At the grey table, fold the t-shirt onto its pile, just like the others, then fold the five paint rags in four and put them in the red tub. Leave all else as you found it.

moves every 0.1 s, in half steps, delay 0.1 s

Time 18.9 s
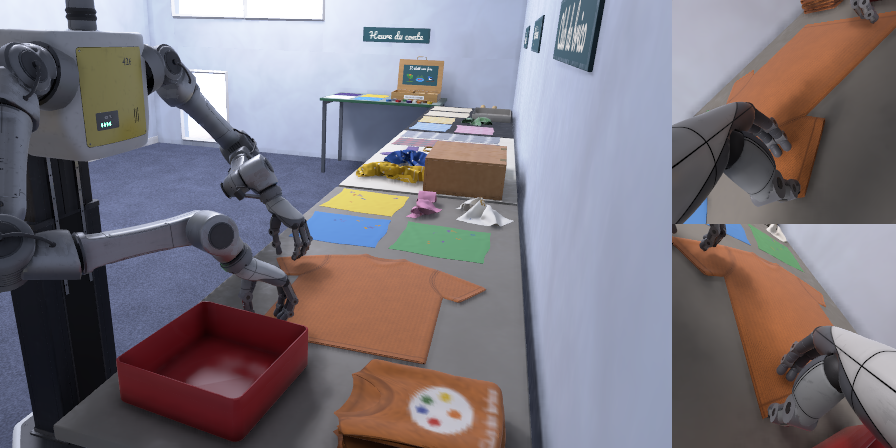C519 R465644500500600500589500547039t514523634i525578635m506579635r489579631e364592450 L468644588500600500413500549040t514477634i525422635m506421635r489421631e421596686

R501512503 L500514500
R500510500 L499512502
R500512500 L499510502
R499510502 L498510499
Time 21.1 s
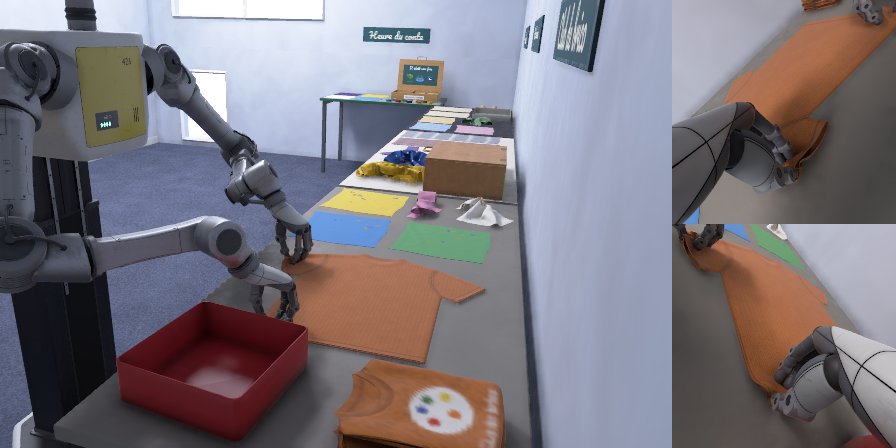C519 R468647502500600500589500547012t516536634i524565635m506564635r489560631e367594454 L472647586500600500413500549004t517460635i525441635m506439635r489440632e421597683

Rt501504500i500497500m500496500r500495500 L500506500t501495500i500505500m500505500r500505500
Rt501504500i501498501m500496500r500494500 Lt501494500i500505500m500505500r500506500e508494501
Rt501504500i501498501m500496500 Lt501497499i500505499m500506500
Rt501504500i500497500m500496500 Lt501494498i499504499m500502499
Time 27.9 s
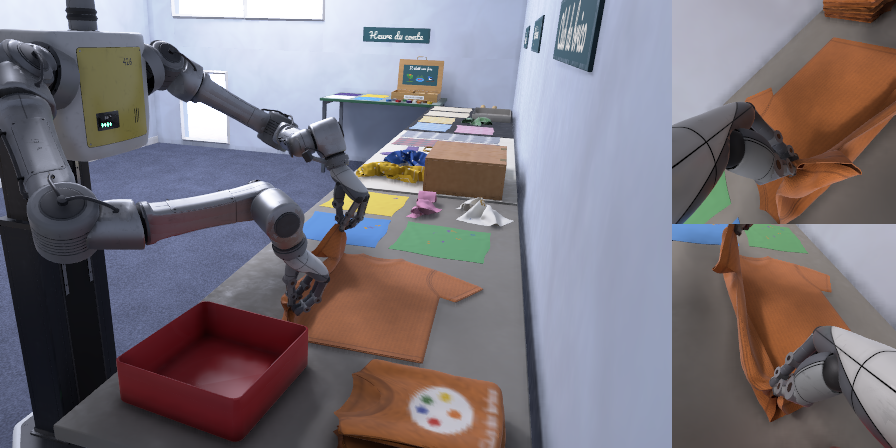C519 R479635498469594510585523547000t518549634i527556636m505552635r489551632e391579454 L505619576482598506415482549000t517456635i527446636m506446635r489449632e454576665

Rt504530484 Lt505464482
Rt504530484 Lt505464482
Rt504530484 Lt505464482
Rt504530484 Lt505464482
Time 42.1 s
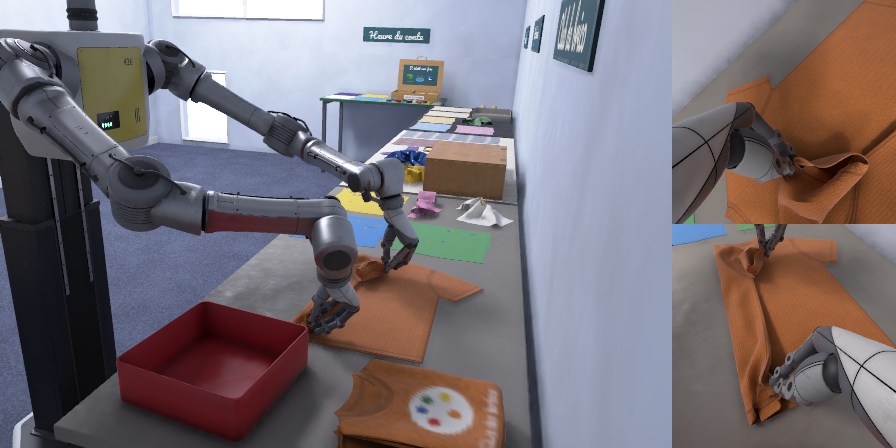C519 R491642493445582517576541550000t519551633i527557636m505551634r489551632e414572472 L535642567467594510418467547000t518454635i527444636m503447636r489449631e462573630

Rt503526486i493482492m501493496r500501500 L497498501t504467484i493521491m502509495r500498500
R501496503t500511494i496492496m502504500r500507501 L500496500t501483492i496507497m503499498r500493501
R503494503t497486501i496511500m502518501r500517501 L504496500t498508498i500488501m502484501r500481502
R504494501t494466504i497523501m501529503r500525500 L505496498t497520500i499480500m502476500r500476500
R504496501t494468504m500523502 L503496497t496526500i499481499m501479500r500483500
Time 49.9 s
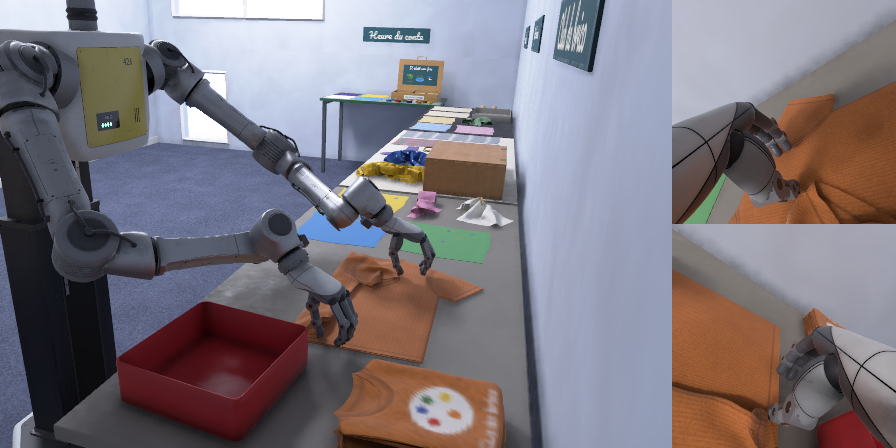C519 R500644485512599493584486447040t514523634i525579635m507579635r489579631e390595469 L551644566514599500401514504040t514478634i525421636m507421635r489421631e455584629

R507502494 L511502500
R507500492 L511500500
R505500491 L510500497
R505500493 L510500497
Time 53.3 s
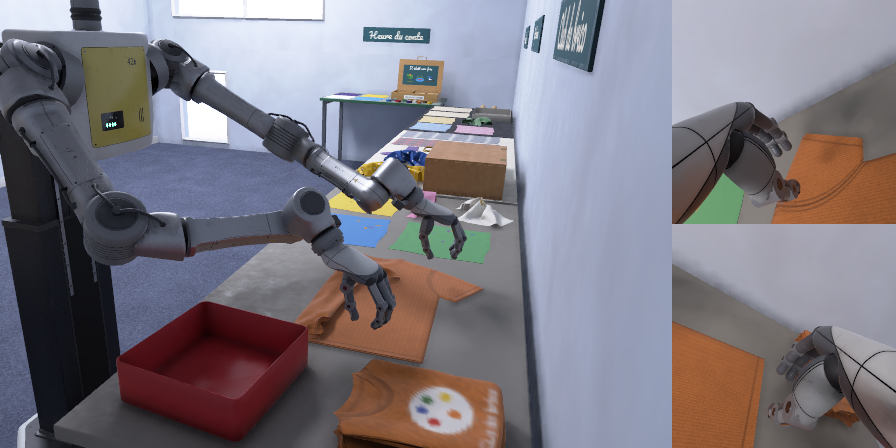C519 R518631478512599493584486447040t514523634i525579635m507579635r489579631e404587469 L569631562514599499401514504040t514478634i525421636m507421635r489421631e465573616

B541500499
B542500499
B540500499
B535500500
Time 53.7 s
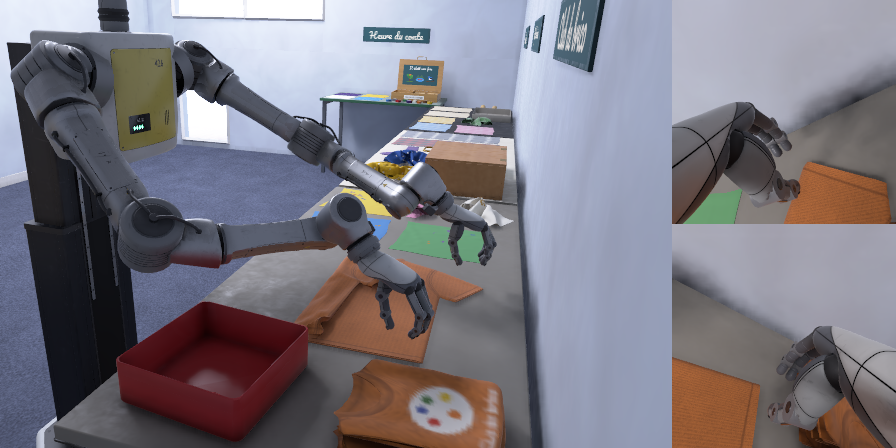C519 R537632472512599493584487447040t514523634i525579635m507579635r489579631e424587463 L589632555514599500401514505040t514478634i525421636m507421635r489421631e485573610

B528501500
B519501500
hold
hold
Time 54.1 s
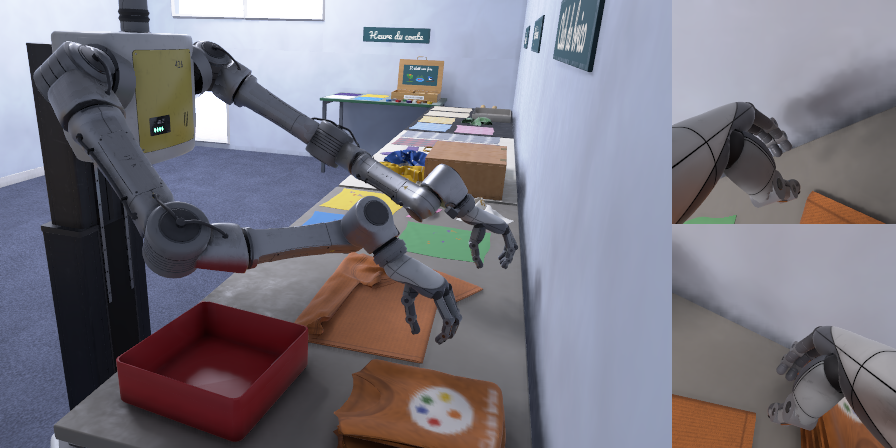C519 R546632469511599493584487447040t514523634i525579635m507579635r489579631e432588460 L597632553514599500401514505040t514478634i525421636m507421635r489421631e493573609

hold
hold
hold
hold
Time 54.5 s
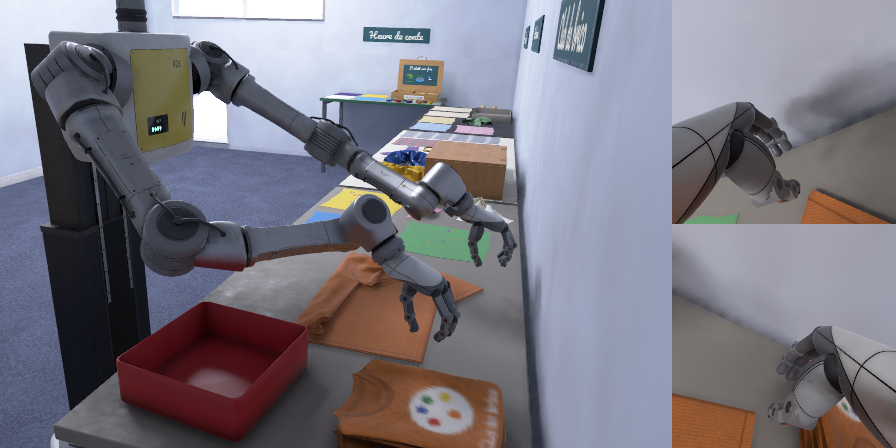C519 R545631470512599493584486447040t514523634i525579635m507579635r489579631e432587460 L596632553514599499401514505040t514478634i525421636m507421635r489421631e493573608

hold
hold
hold
hold
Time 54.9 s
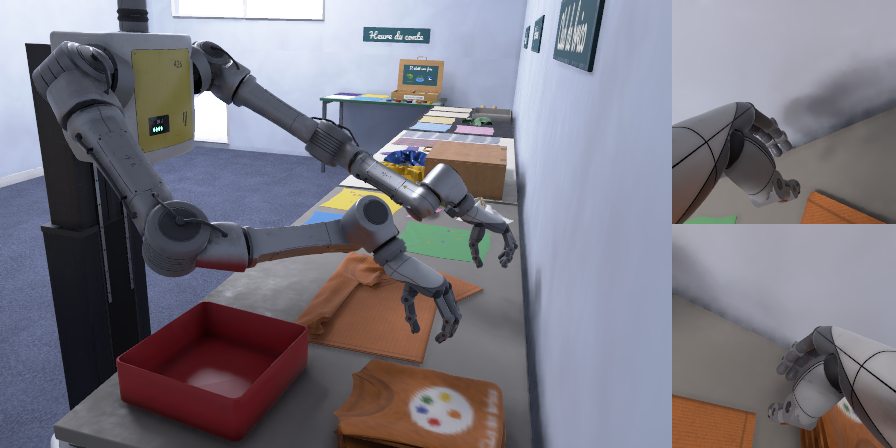C519 R545631470512599493584486447040t514523634i525579635m507579635r489579631e432587460 L596632553514599500401514505040t514478634i525421636m507421635r489421631e493573608

R493510506501506503500t501503500i500499500m500498500r500498500 L489508502501504503500t500498500i500503500m500501500r500501500
R488516515504512506500t501504500i500496500m500496500r500496500 L481516506500508506500t500499500i500501500r500504500
R487520518504514506500t501509498m500498499 L477520509502510507500t501491499i499505499m500502500
R487520518504514506500t500501500i500499500m500499500r500499500 L476518508502508507500t500499500i500502500m500501500r500500501
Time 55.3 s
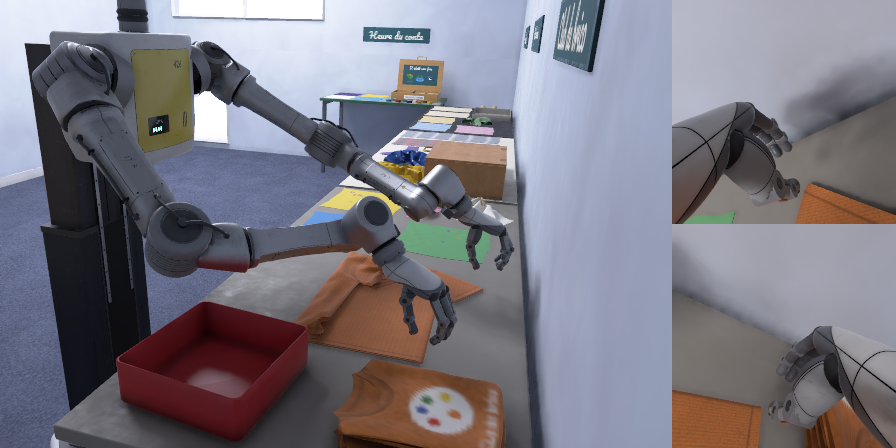C519 R543633471509599495581490442034t515526634i525576635m507576635r489576631e432588462 L594634553511599499401511508037t514476634i525423636m507422635r489423631e493574610

R487520517504514506500t500501500i500499500r500499500 L476518506501508509500t499500500i500501500r500501500
R485520516504514506500t500509498i500495499m500497500 L476518506501510509500t500490498i500506499m500504499
R487520517504514506500t500499500i500499500m500498500 L477520504499510508500t500500501i500501500m500501500
R487520517504514506500m500499500 L477520504499508508500t500499500i500501500
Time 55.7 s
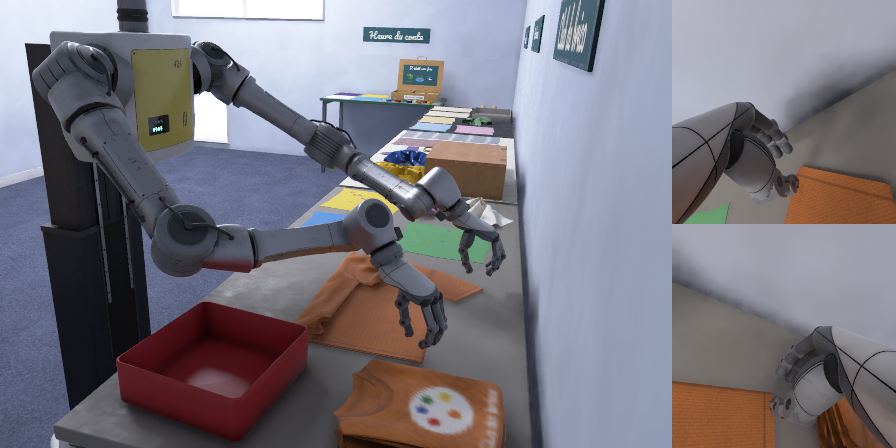C519 R540638475504600497575495434024t516533633i525573635m507575635r489575631e433591467 L589638554506600500401506515026t515469633i525429635m507425635r489424631e492576614

R487520517504514506500 L476518506502508507500t499505501i500497501m500500501
R485520516502512505500 L478518507502508507500i500498500
R490518509501508503500 L486518503500506504500
R497518503 L493518502m500501500
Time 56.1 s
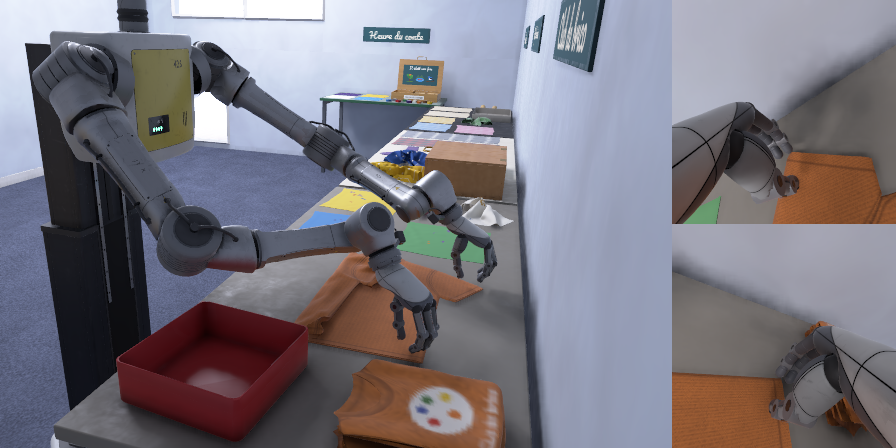C519 R538642478500600500568499427031t515527634i525574635m507574635r489575631e434593471 L585642555500600500402500521031t515473634i525426635m507425636r489425631e491578617

R498518499 L496518500
R498518499 L498516499
R497514501 L497514501
R497512501 L497510501
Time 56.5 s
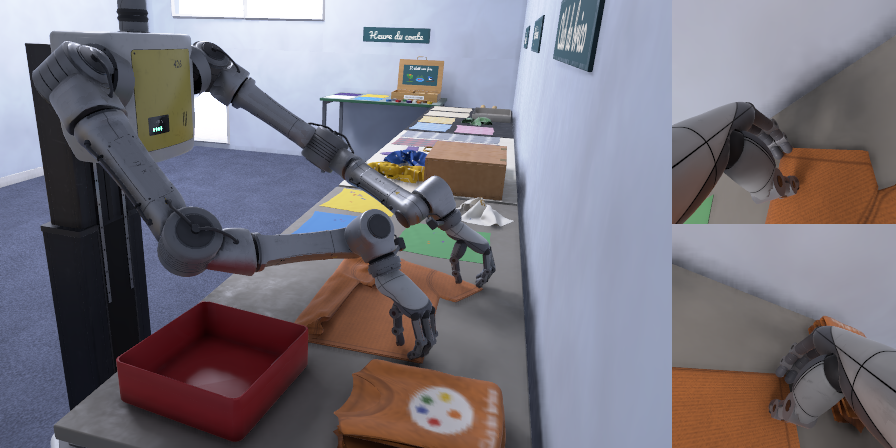C519 R538646478500600500568500426031t515527634i525574635m507574635r489575631e434594473 L585646555500600500402500522031t515473634i525426635m507425635r489425631e491579615

R497510501 L497508501
R498508499 L497508501
R498506499
L496504500
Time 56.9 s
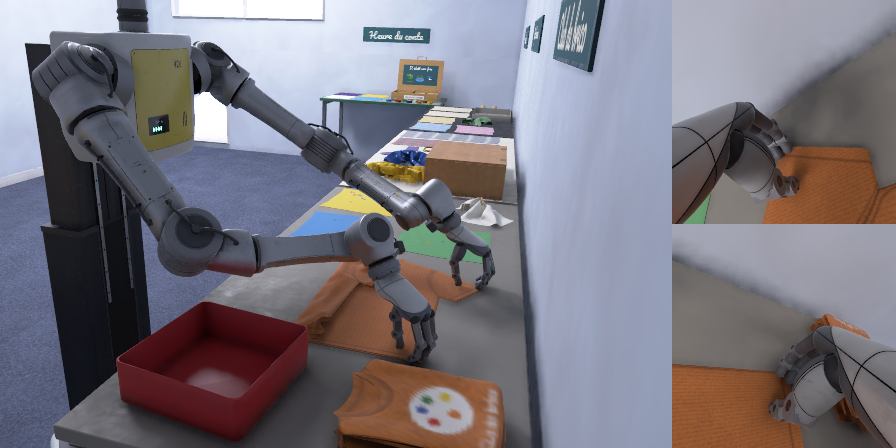C519 R538647478500600500568500426031t515527634i525574635m507574635r489575631e434594473 L585647555500600500402500522031t515474634i525426635m507426635r489425631e490579614

Rt500499500
Rm500501500
Rt500501500i500499500m500499500r500498500 Lt500498500i500501500m500502500r500501500
R497504503t501504500i500496500m500496500r500495500 L496504500t501495500i500504500m500505500r500504500
R494504504r500495500 L493504502t501495500m500505500r500504500
R494504504i500496500m500496500r500495500 L490504503t501495500i500504500m500505500r500504500
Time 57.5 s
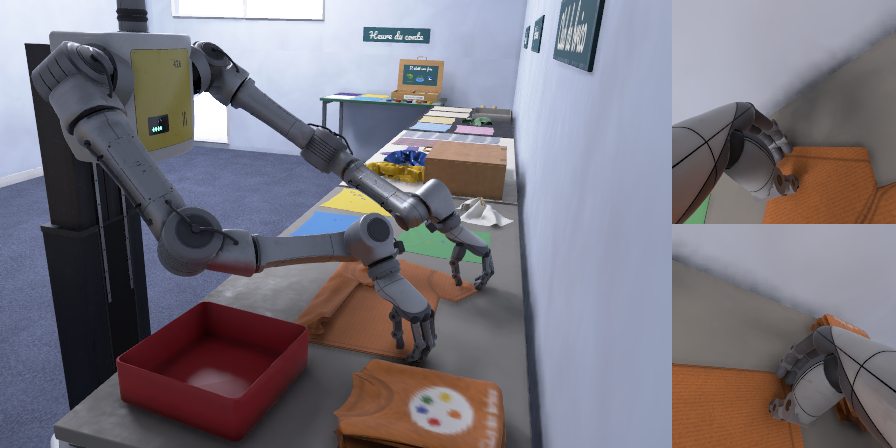C519 R538647479500600500568500426026t515529634i525572635m507572635r489571631e434594474 L584647555500600500402500522026t515471634i525428635m507429635r489427631e490579614

R494504504t500503500i500496500m500496500r500495500 Lt501495500i500504500m500505500r500504500
R494504504t500503500i500496500r500495500 L493504502t501496500i500504500m500505500r500504500
R494504504i500496500m500496500r500495500 L491504501t501495500i500504500m500505500r500504500
R494504504t500503501i500496500m500496501r500495500 L490504503t501495500i500504500m500505500r500504500
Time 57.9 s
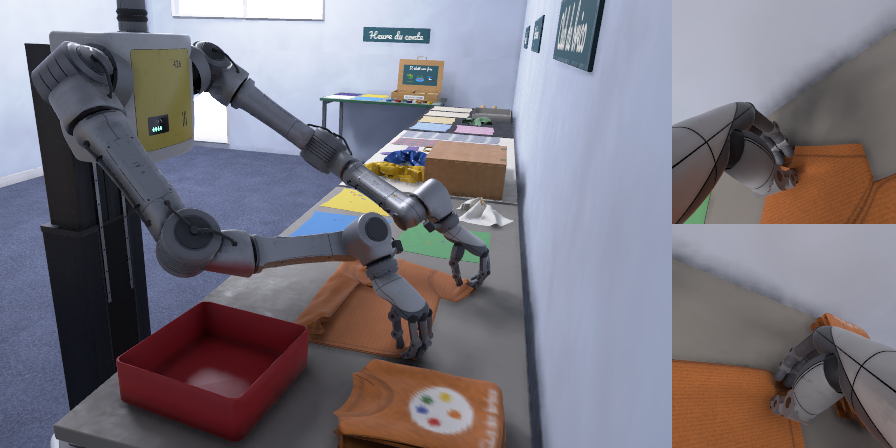C519 R537647479500600500568500426018t516533634i525567635m507567635r489565631e433595474 L583647555500600500402500522015t516465634i525433635m507435636r489432631e490580616

R495504507i500495500r500495500 L492504503t501495500i500504500m500506500r500504500
R495504507t501503500i500495500m500496500r500495500 L493504502t501495500i500504500m500506500r500505500
R493506506t501505500i500495500m500495500r500495500 L493504502t501495500i500504500m500506500r500505500
R494504504i500495500m500495500r500495500 L492504503t501495500i500504501m500506500r500505500
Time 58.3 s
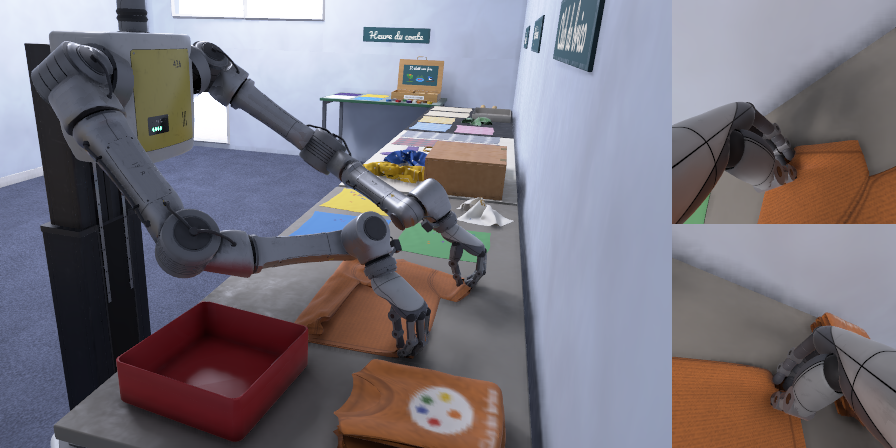C519 R536647480500600500568500426008t516537634i525561635m507562635r489559632e433595474 L582647555500600500402500522003t517460635i525438635m507442636r489438631e490581617

R494504504t501504500i500495500m500496500r500494500 L492504503t501495500i500504501m500506500r500505500
Rt501505500i500494500m500495500r500495500 Lt501494500i500505500r500505500
Ri500494499m500495500 Lt501493500i500507499m499503499r500505500
Rt501505500i500494498m500495500 Lt501491497m499505497r500505500
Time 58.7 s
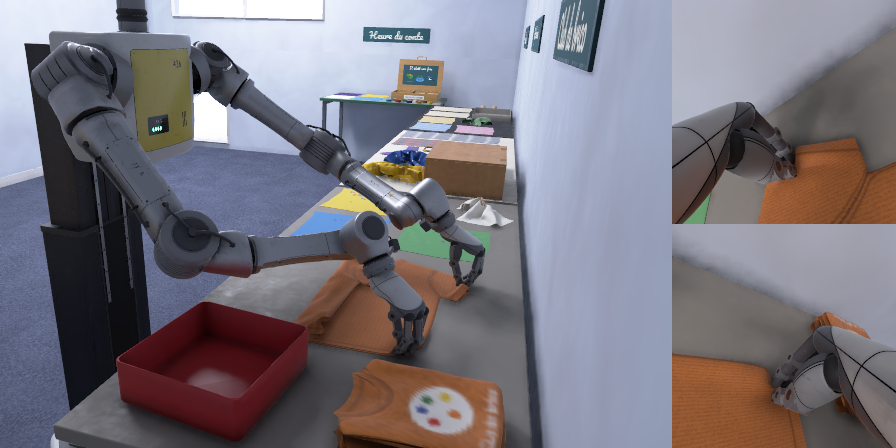C519 R536647481500600500568500426000t517541635i525555636m507555636r489552632e432596474 L581647556500600500402500522000t517458636i525443636m507445637r489445631e489581618

Rt501507500m500495500 Lt503477491i497512495m499509495
Rt502514495i498493497m499496498 Lt504466484i495518492m499512494
Rt503527488i495486494m499492495 Lt505462482i495520491m499513494
Rt505537482i494481491m499488493 Lt505463482m499513493
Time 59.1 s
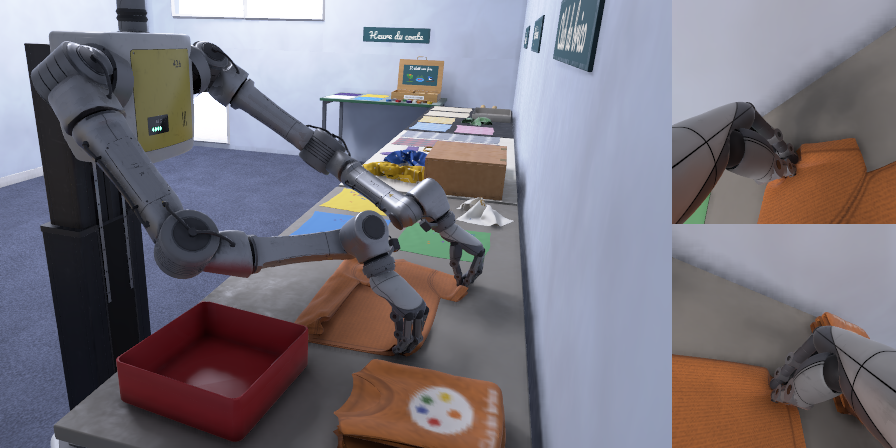C519 R536647481500600500568500426000t517543635i524554635m506554636r489551632e432596474 L581647556500600500402500522000t518452634i527450634m507445637r489448631e489581618

Rt504535483i495480490 Lt504468483i494513493
Rt504533484 Lt504468483i494516492
Rt504533484i495483492 Lt504468483
Rt504533484 Lt504468484
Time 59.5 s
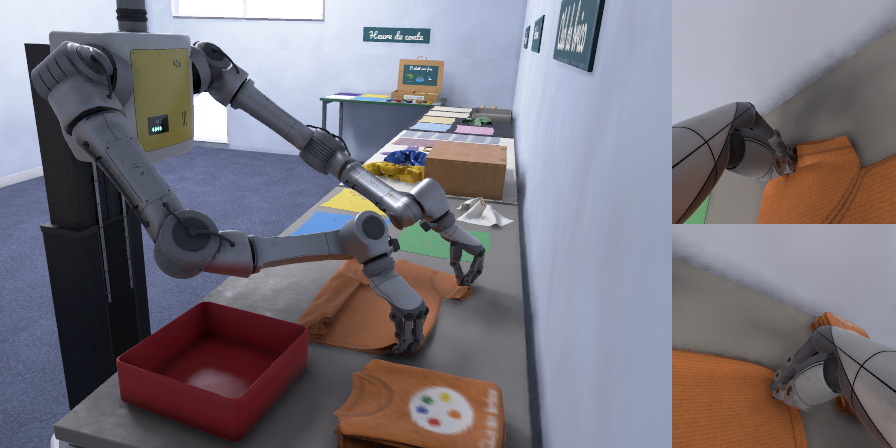C519 R536647481500600500568500426000t518545634i525551635m509554636r489551632e432596474 L581647556500600500402500522000t518452634i526446636m508445636r489448631e489581618

Rt504533484 Lt504468483
Rt504533484 Lt504468484
Rt504533484 Lt504468484
Rt504533484 Lt504468484
Rt504533484 Lt504468484
R497504501t504533484 L496502500t504468484
R497500501t504533484 L496498500t504468484
R496496500t504533484e507492494 L495492502t504468484
R495492502t504533483 L495488502t504468484
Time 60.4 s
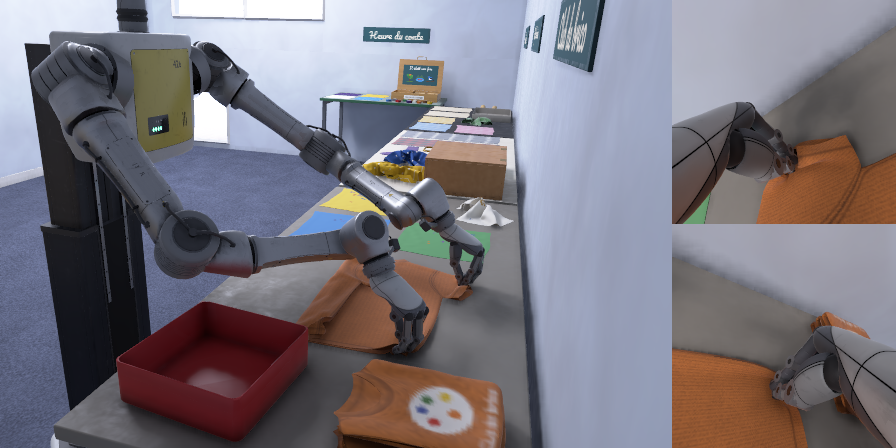C519 R536647481500600500568500426000t518545635i526551635m509554636r489551632e432595473 L581647556500600500402500522000t518452634i526446635m508445636r489448631e489581619

R495488502t504533483m497489494 L493486502t504468483
R496488500t504533483 L493486502t504468483
R496490499t504533484 L493488502t504468483
R496490500t504533484 L495488502t504468484
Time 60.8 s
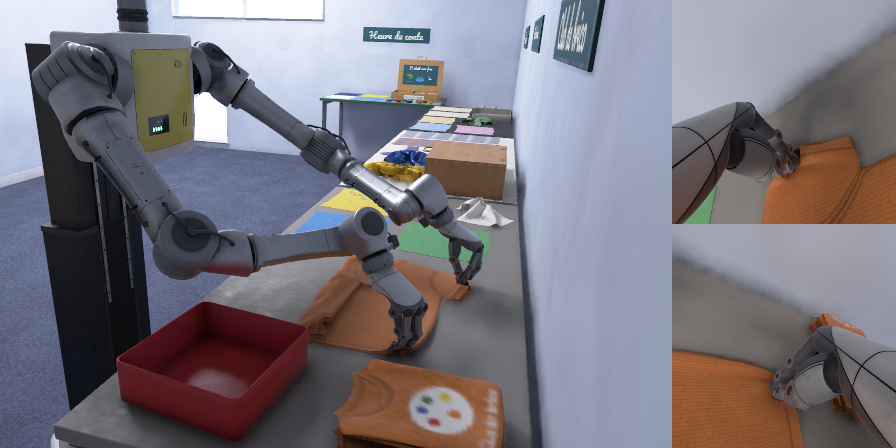C519 R535645481500600500568500426000t518545634i526551635m509554636r489551632e432595472 L580644556500600500402500522000t518452634i526446635m508445636r489448631e489581622

R496490500t504533484 L495488502t504468484e509488504
R496492500t504533483 L494488500t504468484
R497492501t504533483 L496490500t504468483
R497496501t504533483 Lt504468483
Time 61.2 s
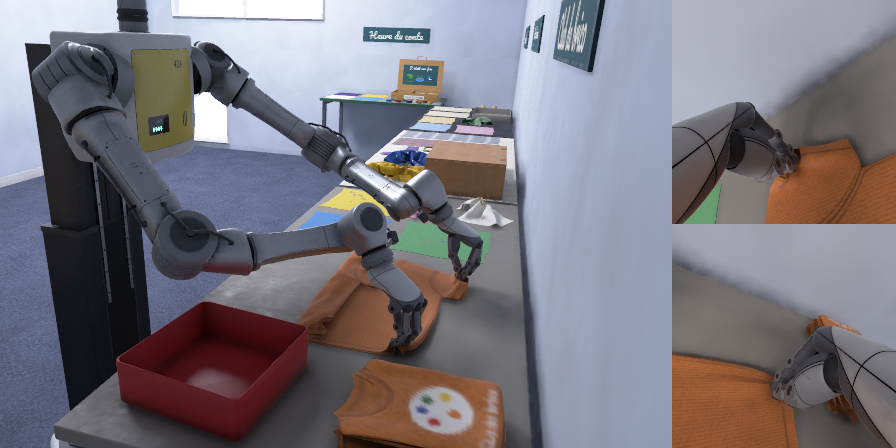C519 R535643481500600500568500426000t518545635i526551635m509554636r489551632e432595471 L579642556500600500402500521000t518452634i526446635m508445636r489448631e490580623

Rt504533484 L497498501t504468483
Rt504533484 Lt504468484
Rt504533483 Lt504468484
Rt504533483 Lt504468484
Rt504533483 L497500501t504468483
R496500500500500496500t504533483 L490488503498500495500t504468483
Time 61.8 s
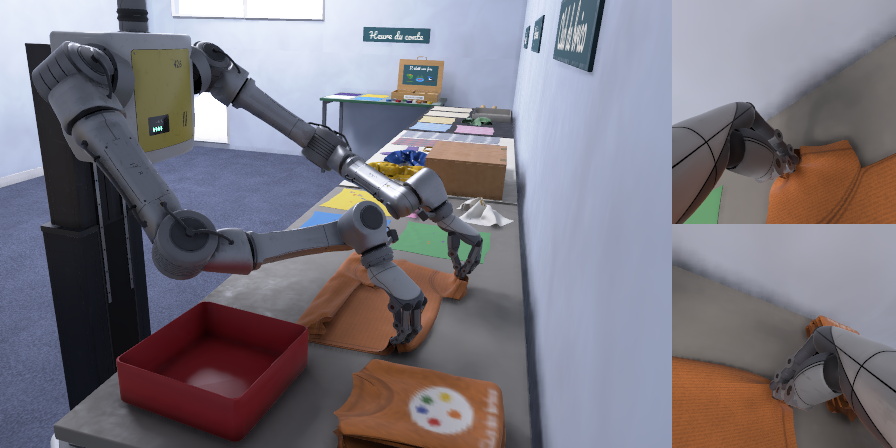C519 R535642481500600500568500426000t518545634i526551635m509554636r489551632e432595471 L579641556500600500402500522000t518452634i526446635m508445636r489448631e490580624

R493498502497500490500t504533483 L481476506497500490500t504468483
R493496502496500488500t504533484 L476470508495500490500t504468484
R493496502496500488500t504533484 L475470510495500490500t504468484
R491494501497502490500t504533483 L474470507497500490500t504468483
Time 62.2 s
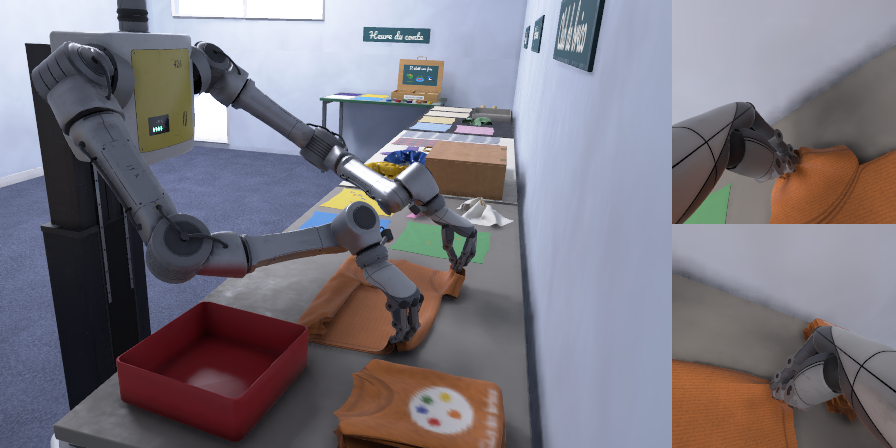C519 R534641481508600497568493427000t518545635i526551635m509554636r489551632e429597470 L575634558508600497403508521000t518452634i526446635m508445636r489448631e488582632

R489490502497502490500t504533483 L471470508498500493500t504468483
R486488503497500492500t504533483 L469470508498500493500t504468483
R484488503498500493500t504533483 L468470511498500493500t504468484
R484486503498500493500t504533483 L464470510498500495500t504468484
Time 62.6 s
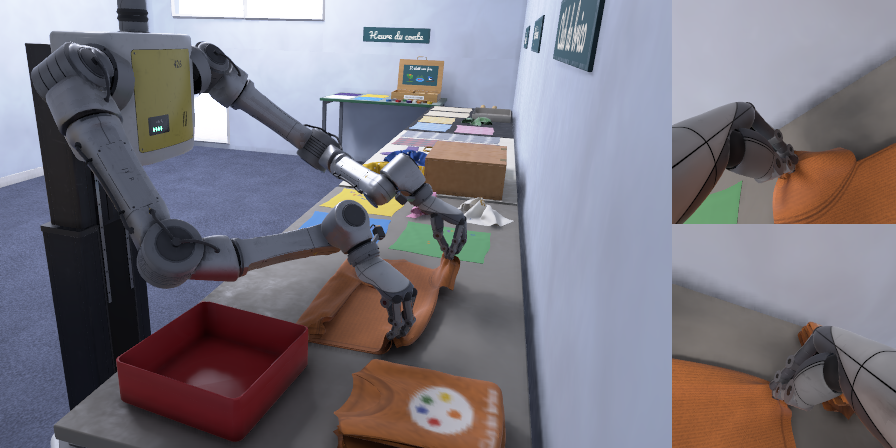C519 R532638482514599496566487426000t518545634i526551635m509554636r489551632e425599469 L570628560514599496403514521000t518452634i526446635m508445636r489448631e485584640

R483488504497500492500t504533484 L464472510498500495500t504468483
R483490504497500492500t504533484 L464474510498500493500t504468483e494498528
R484492503498500493500t504533483 L462476511498500493500t504468483
R481492504498500493500t504533483 L461478513498500495500t504468483
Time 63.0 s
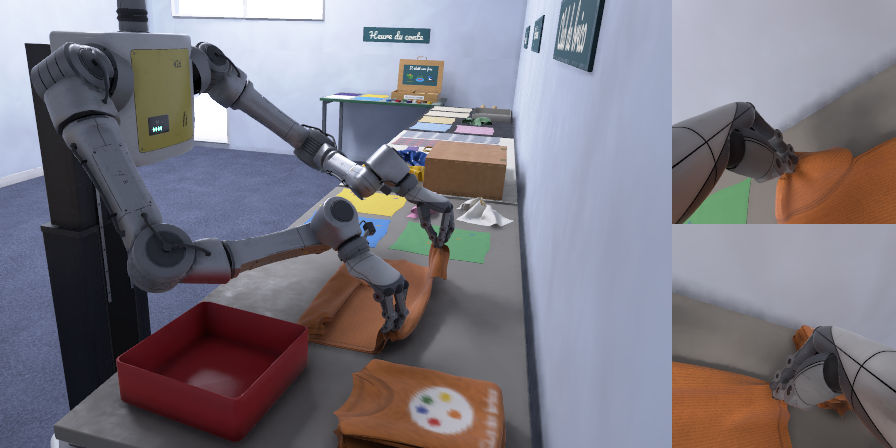C519 R529636483519598494566483427000t518545635i526551635m509554636r489551632e422600468 L563622561518598494404519521000t518452634i526446635m508445636r489448631e483585645

R481492504498500493500t504533483 L462482511498500495500t504468483
R481494504498500493500t504533483e489502489 L462484511498500493500t504468484
R481494504497500492500t504533483 L459488512498500493500t504468484
R481498506497500492500t504533484 L459490512498500493500t504468483
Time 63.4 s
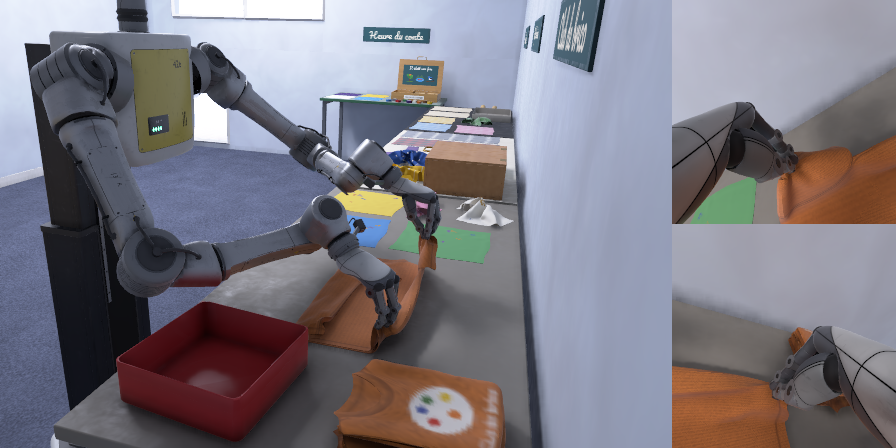C519 R525634483525597492564477427000t518545634i526551635m509554636r489551632e418602465 L554618564524597492405525520000t518452634i526446635m508445636r489448631e478588653

R481498506498500493500t504533484 L459494512t504468483
R481500504498500493500t504533483 L459500512500500496500t504468483
R481500504497500492500t504533483 L460504510498500493500t504468483e481510521
R481504504497500492500t504533483 L460510510498500493500t504468483
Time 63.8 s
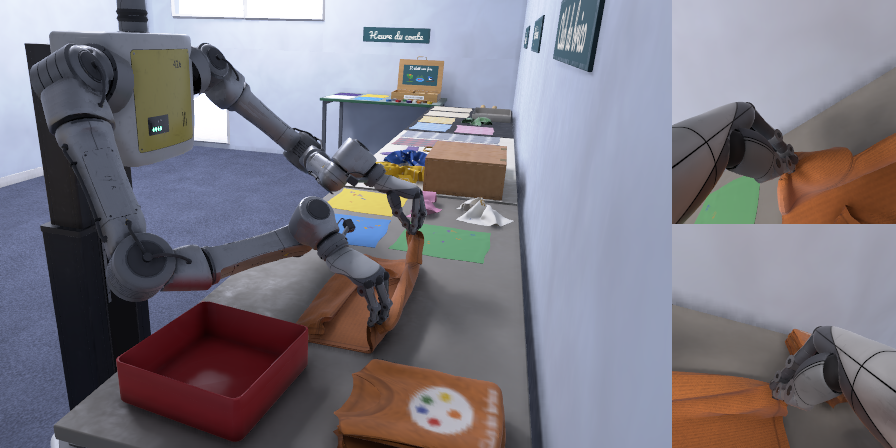C519 R522634484529595491563473427000t518545635i526551635m509554636r489551632e414603465 L547617566527596491406529520000t518452634i526446635m508445636r489448631e475590656

R483504504498500493500t504533483 L462512511498500493500t504468483
R483506504498500493500t504533484 L463514514498500493500t504468483
R483506504498500493500t504533484 L463516512498500493500t504468483
R483508504498500493500t504533483 L464520510498500493500t504468483
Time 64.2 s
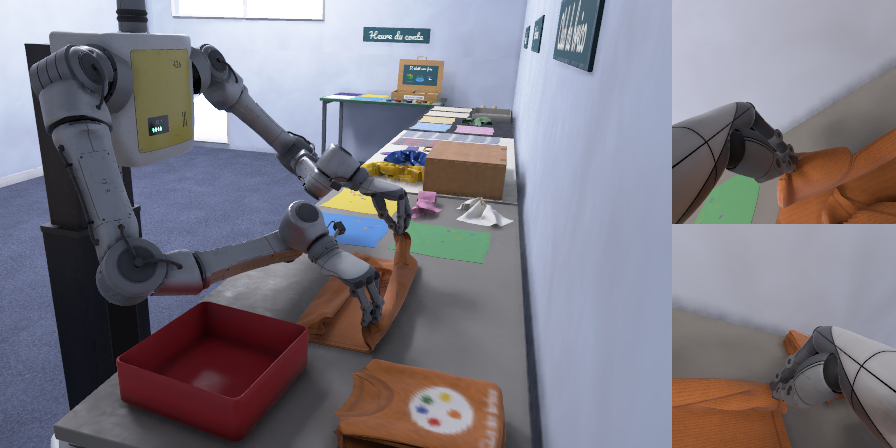C519 R519634485534593489562469428000t518545635i526551635m509554636r489551632e410605465 L539619569533594490408534519000t518452634i526446635m508445636r489448631e469593661

R483510504497500492500t504533483 L464522510498500493500t504468483
R484510503497500492500t504533483 L466522511498500493500t504468483
R486510503498500493500t504533484 L467524509497500492500t504468483e472510517
R486512503498500493500t504533484 L469526508t504468483e473510515
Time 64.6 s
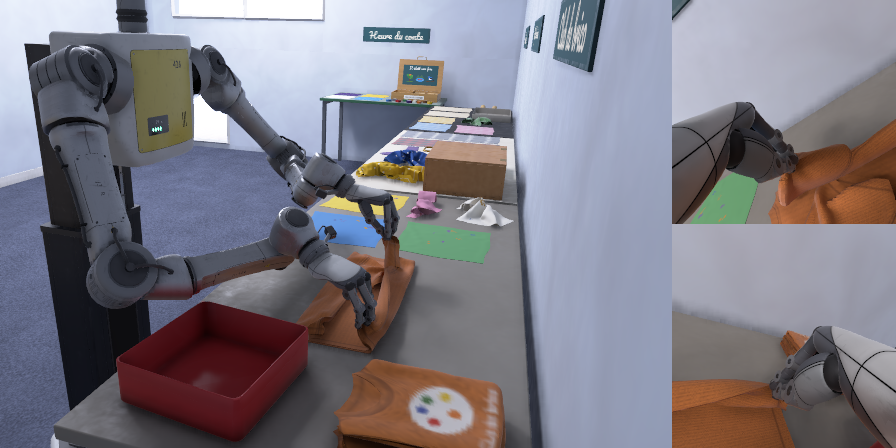C519 R516636486540591487560464428000t518545635i526551635m509554636r489551632e405608465 L531624571538592488410540519000t518452634i526446635m508445637r489448631e460598665

R487512501497500492500t504533483 L471528508498502495500t504468483e472512513
R489514502497500492500t504533483 L473530509498500493500t504468483e470514510
R489514502498500493500t504533483 L476530508497500492500t504468483
R491514501499500491500t504533484 L478532507498500493500t504468483
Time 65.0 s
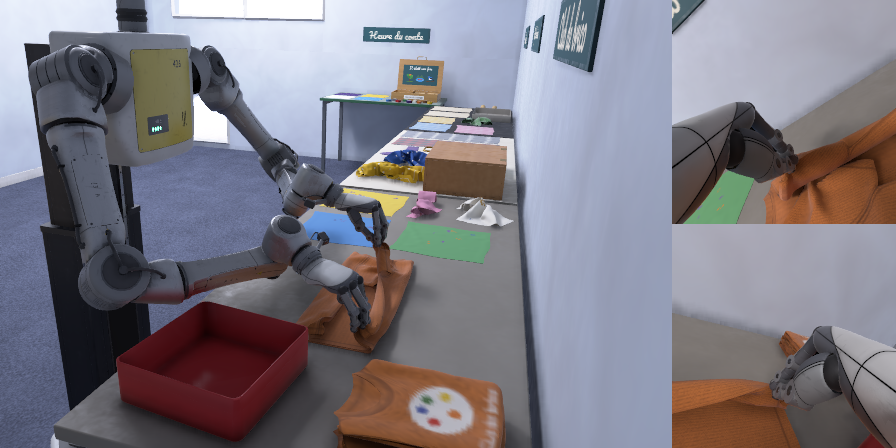C519 R514638487545588486558459429000t518545634i526551635m509554636r489551632e402609465 L526629573542590486412544518000t518452634i526446635m508445637r489448631e453601668

R491516501497498490500t504533484 L478532507498500493500t504468483
R493516502497498492500t504533483 L481532506498500493500t504468483
R493516502498500493500t504533483 L483532504497500492500t504468483
R496510500t504533483e501500498 L489522502t504468483
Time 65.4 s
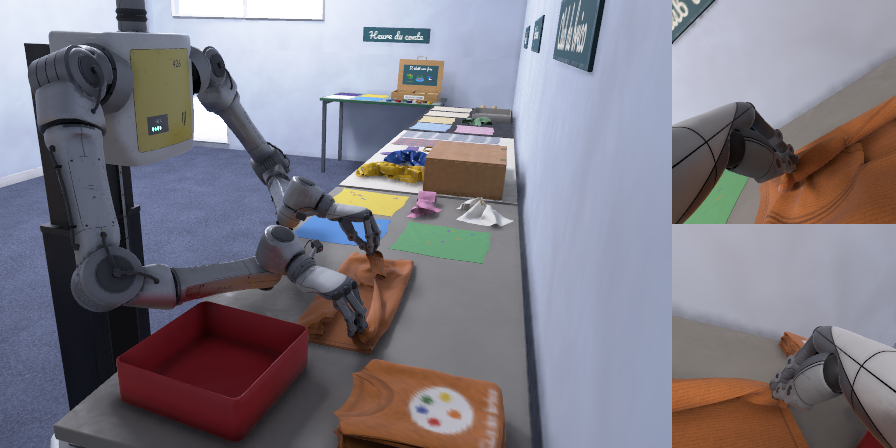C519 R513641487549585484556455430000t518545635i526551635m509554636r489551632e399610465 L523635574546587486414548518000t518452634i526446635m508445637r489448631e448604668

Rt504533484e504496495 Lt504468483
R498502499t504533484 Lt504468483
Rt504533484 Lt504468483
Rt504533483 Lt504468483
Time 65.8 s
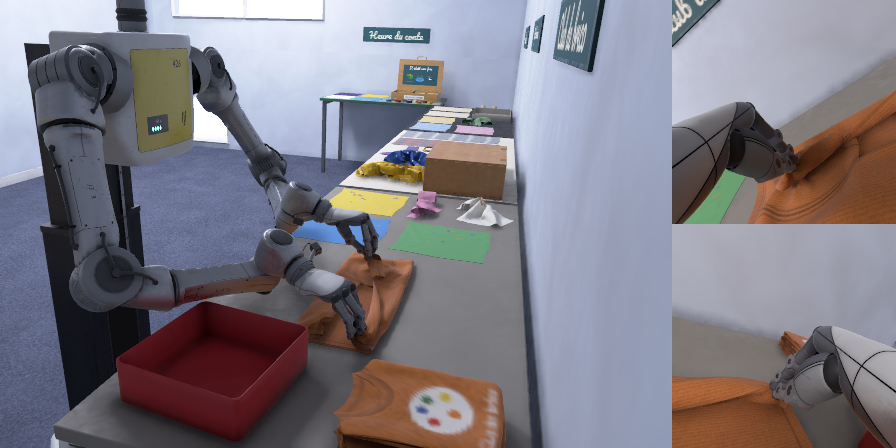C519 R513642487551585484555454430000t518545635i526551635m509554636r489551632e399610465 L522637574548587485415550517000t518452634i526446635m508445637r489448631e445605669

Rt504533483 Lt504468483
R498500499t504533483 Lt504468483
R501500498t504533483 L500500500t504468483
Rt504533483 Lt504468483
Rt504533483 Lt504468483
Rt504533483 Lt504468483
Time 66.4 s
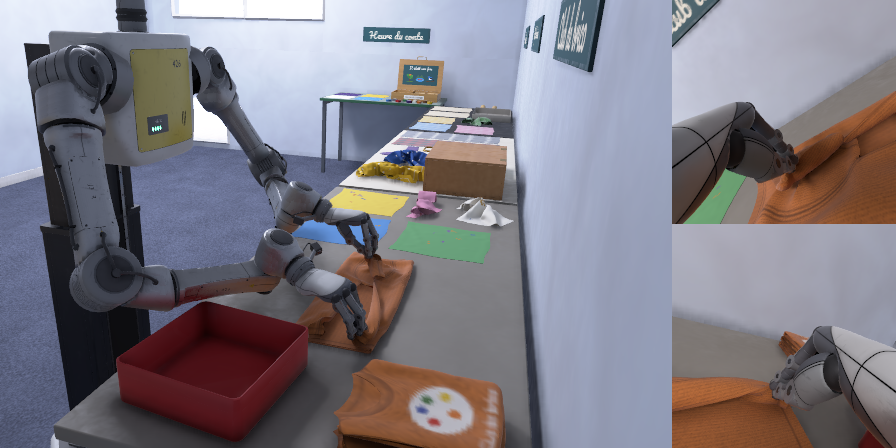C519 R513642487551585484555454430000t518545634i526551635m509554636r489551632e399610465 L522637574548587485415550517000t518452634i526446635m508445637r489448631e445605669

Rt504533483 Lt504468483
Rt504533483 Lt504468483
Rt504533483 L500502500t504468483
Rt504533483 L505502498t504468483
Rt504533483 L508502497t504468483
Rt504533483 L510502497t504468483
Rt504533483 L510502497t504468483
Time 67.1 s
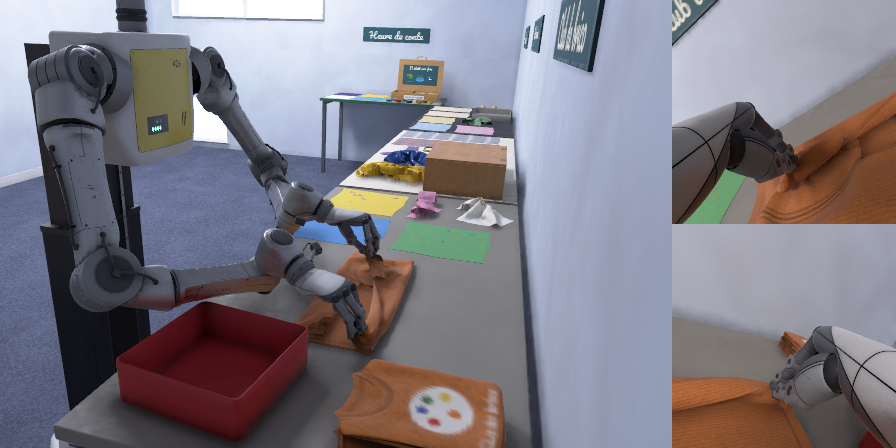C519 R513642487550585484555454430000t518545634i526551635m509554636r489551632e399610465 L523637574547587485415550517000t518452634i526446635m508445637r489448631e446605668

Rt504533483 L508502497t504468483e517496496
Rt504533483 L506502496t504468483
Rt504533483 L503502499t504468483
Rt504533483 Lt504468483
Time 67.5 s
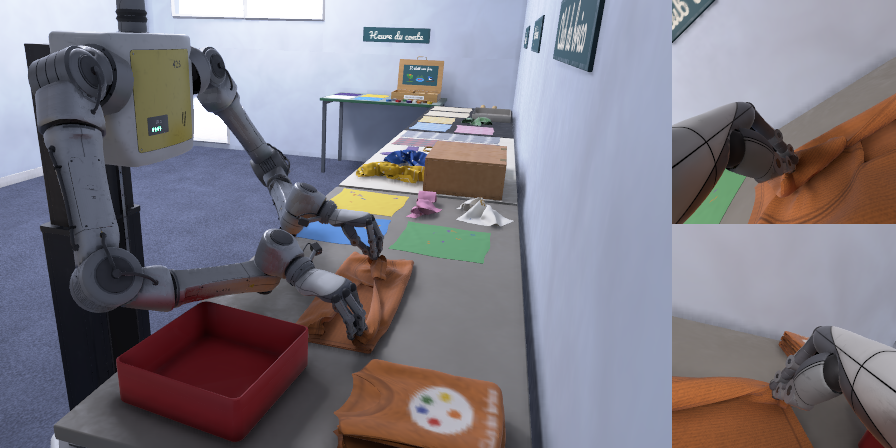C519 R513642487550585484555454430000t518545634i526551635m509554636r489551632e399610465 L525637573548587485415550517000t518452634i526446635m508445637r489448631e448605667

Rt504533483 Lt504468483
Rt504533483 Lt504468483
Rt504533483 Lt504468483
R498500499499500502500t503530486i495487494m497491495r500502500 L498500499502500501500t503472486i495515493m498511494r500498500
R498498499499498504500t500512494i498499498m498502498r499511501 L498498499503500503500t500490495i497502498m499499498r499489501
R499496502500496506500t497488500i499518501m499518500r500522501 L499496497502500505500t497513500i499485500m499483499r500478501
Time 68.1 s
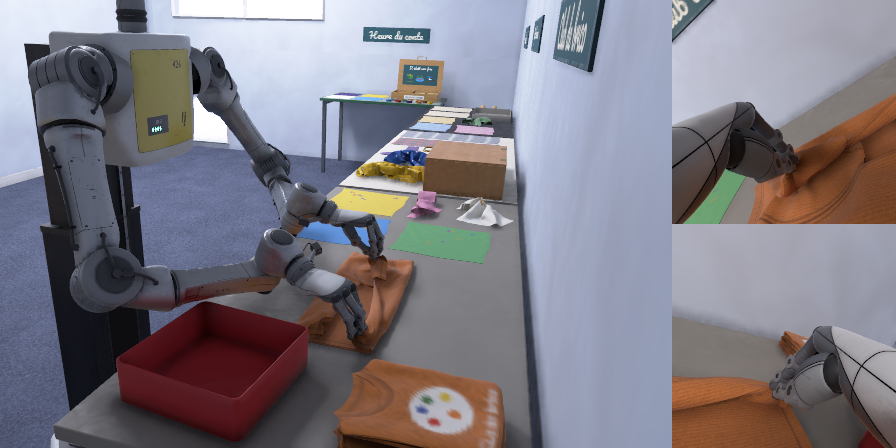C519 R513641487550585484555455430000t518545634i526551635m508554636r489552632e399610465 L525637573547587485415549517000t518452634i526446636m507445637r489448631e448605667

R499494502502496507500t496477501i500524501m499522500r500524500 L499494497502500507500t497521500i500480500m500479499r500476500
R498494499501496509500t496477501i500520501m499519500 L498494499502500507500t496524501i500481500m500481499
R498496499499496508500i499512500m499510500r500507499 L498494499502500507500t497517500i499488500m500490500
R499494502500496506500 L498494499502500507500t499508500m500497500
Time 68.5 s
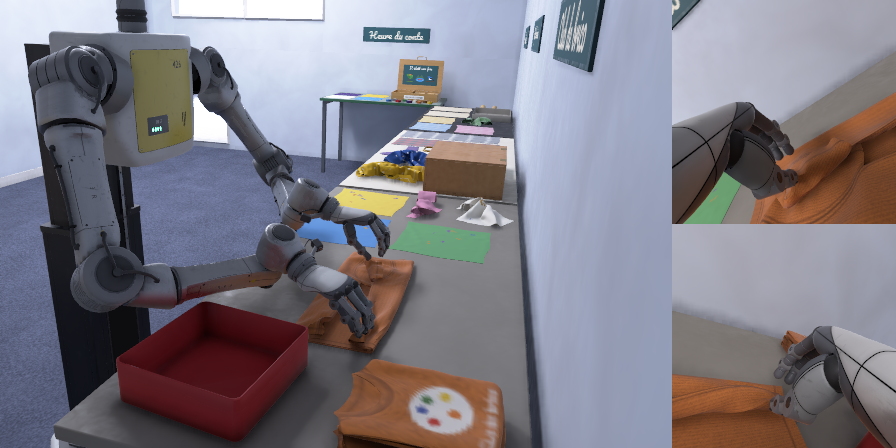C519 R513640487545588486560458432034t514525634i526575636m506577635r489578632e400609463 L525636573542590487412544518033t515473634i526425636m507423635r489422632e450603667

R499494502500496506500m500501500 L500494500503500508500
R498494499501496509500 L501494498503500508500
R498494499501496509500 L499494497502500507500
R499492502501494509500 L499492497502500507500t500499500
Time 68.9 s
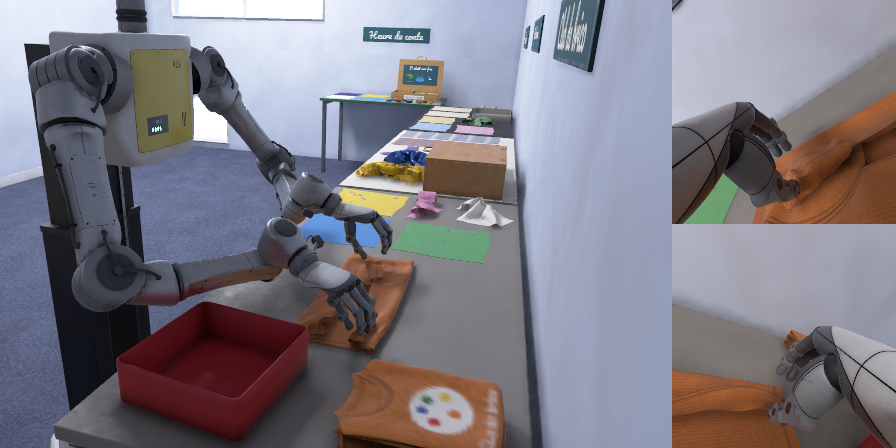C519 R513639487541590487564461434040t514523634i525579636m506579635r489579631e401608462 L526635573538592488410540519040t514478634i524422635m507421635r489421632e453602666

R499490502500492511500 L499490497503500508500
R501488503499490513500 L499488497505500510500
R501486503501490513500e522478481 L500486496504500512500
R502486501501490515500e522476481 L500486496504500512500
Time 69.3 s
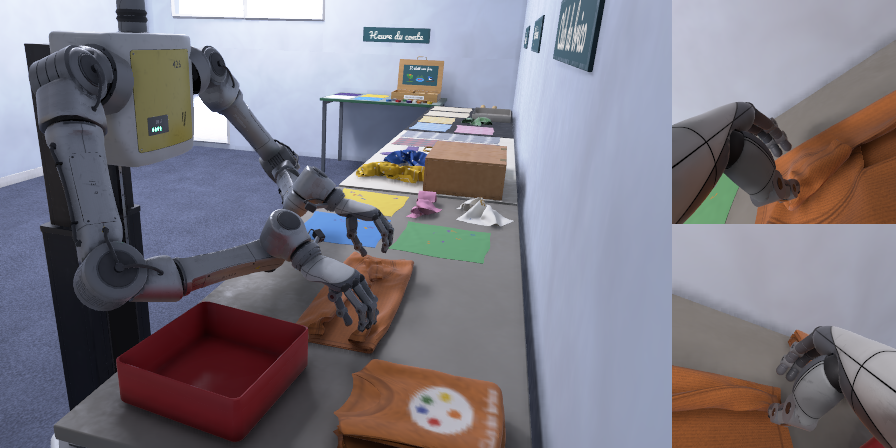C519 R513637488533594490572468438040t514523634i525579636m506579635r489579631e404605459 L525633572531595490407532520039t514477634i524422635m507421635r489421632e457600665

R502486501501488515500 L500486496505500510500
R503484503501488513500 L500486496503500510500
R500486504501488513500 L499486497502500511500
R499488502501492513500 L499488497503500510500
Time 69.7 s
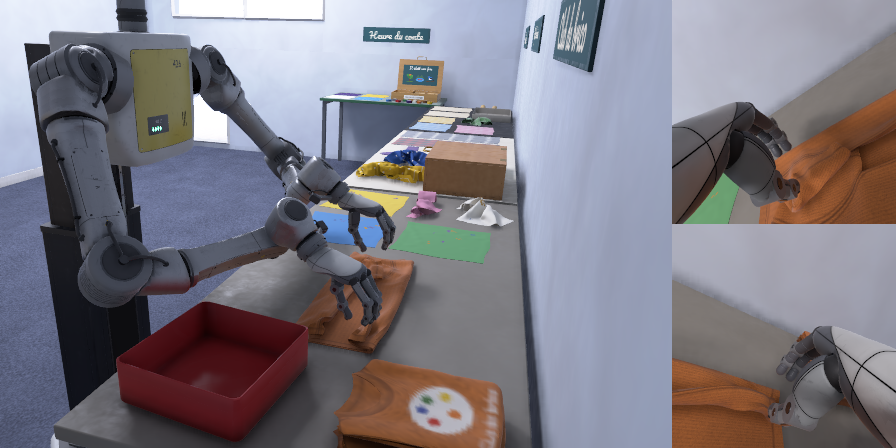C519 R513634488524597493580476444040t514523634i525579636m506579635r489579631e408601456 L525630571523597492405524521039t514477634i524422635m507421635r489421632e461598664

hold
L498500499502500501500
hold
hold
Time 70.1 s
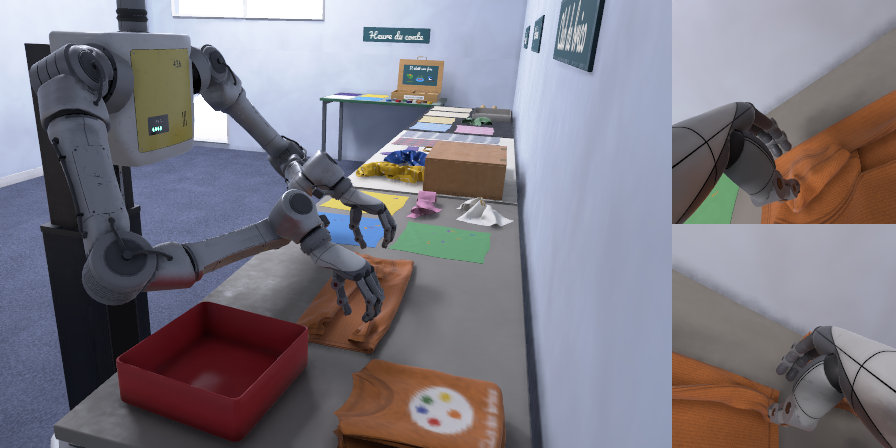C519 R513633488520598494582480446040t514523634i525579636m506579635r489579631e409600455 L525629571520598494404521521039t514477634i524422635m507421635r489421632e462597663

R506504500505496510500 L505504493502494511500
R512506502509490523500 L512508485503490525500e538488463
R515506501511490528500 L514510480504488529500e545486455
R513508501511490528500 L515508482504488529500
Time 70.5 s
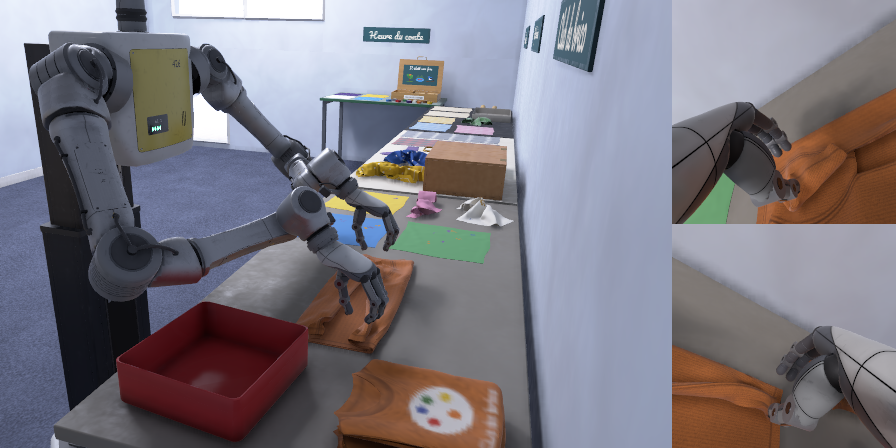C519 R515634489507600499586494450040t514523634i525579636m506579635r489579631e414596455 L527630569506600496401506515039t514477634i524422635m507421635r489421632e468596657

R512506502511490528500 L513506482504488529500
R511502504512490526500 L511506483506490530500
R511506504512490526500 L511508483506490530500
R512508502511492528500 L515510484504488529500
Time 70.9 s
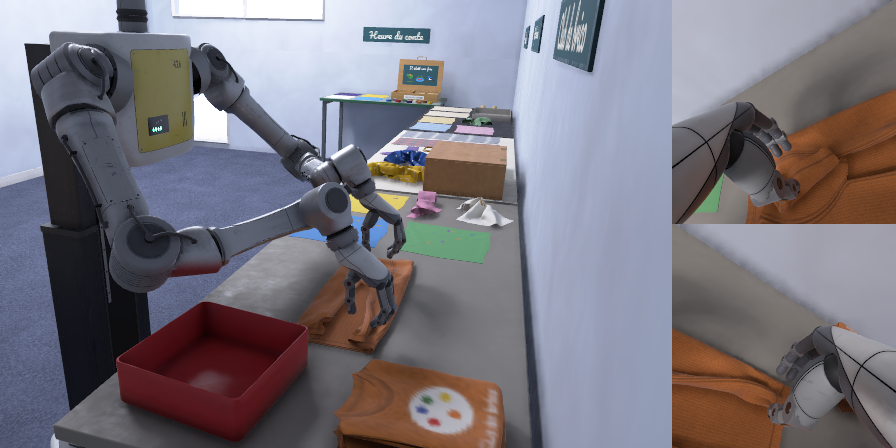C519 R517635490486599507589516457040t514523634i525579636m506579635r489579631e422592455 L529632565483599499402483507039t514477634i524422635m507421635r489421632e475594647

R514506503511492528500e548466508 L515510482505488527500
R512506502512492526500 L513510483505490526500
R506510500507494515500 L506512489503494516500
R499516502 L499516497
